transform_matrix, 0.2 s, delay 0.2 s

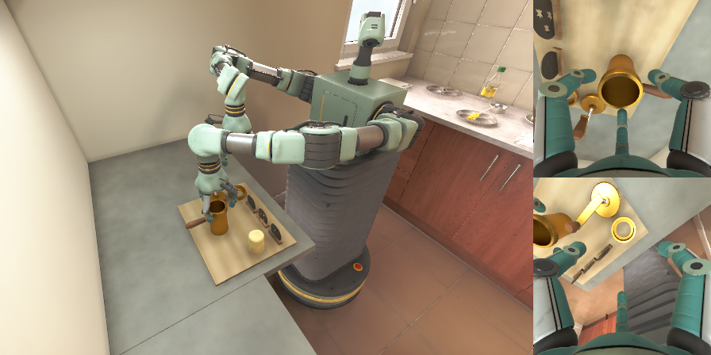R 457 -84 199, -1 0 -100, -95 -32 0, 110, tips 0 -63 147, 55 31 147, -54 31 147. L 598 27 113, 0 0 -100, 68 73 0, 83, tips 0 49 146, 43 -25 147, -43 -25 147. Base. Camera 770 580 668, -43 -66 -61, -85 53 2
right matrix: 0.319 -0.948 -0.006 0.457 -0.948 -0.319 0.002 -0.084 -0.003 0.005 -1.000 0.199; gripper: 0.110; thumb: 0.000 -0.063 0.147; index: 0.055 0.031 0.147; middle: -0.054 0.031 0.147
left matrix: -0.734 0.679 0.000 0.598 0.679 0.734 -0.003 0.027 -0.002 -0.002 -1.000 0.113; gripper: 0.083; thumb: 0.000 0.049 0.146; index: 0.043 -0.025 0.147; middle: -0.043 -0.025 0.147
base: 0.000 0.000 0.000

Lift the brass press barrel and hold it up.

right matrix: 0.319 -0.948 -0.006 0.457 -0.948 -0.319 0.002 -0.084 -0.003 0.005 -1.000 0.200; index: 0.054 0.032 0.147; middle: -0.054 0.032 0.147
left matrix: -0.734 0.679 0.001 0.598 0.679 0.734 -0.004 0.027 -0.003 -0.002 -1.000 0.105; gripper: 0.082; thumb: 0.000 0.048 0.146; index: 0.043 -0.025 0.146; middle: -0.043 -0.025 0.146
